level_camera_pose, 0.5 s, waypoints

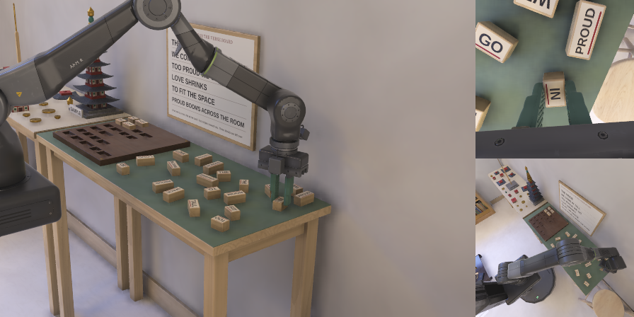R 122 558 1280, 0 100 -1, 86 0 -52, 23. Base. Camera 1324, 1 34 94, 100 -3 0
R530640570500600499586500448023 B500500500

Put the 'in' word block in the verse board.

R524629578500600500586500448010 B500501500
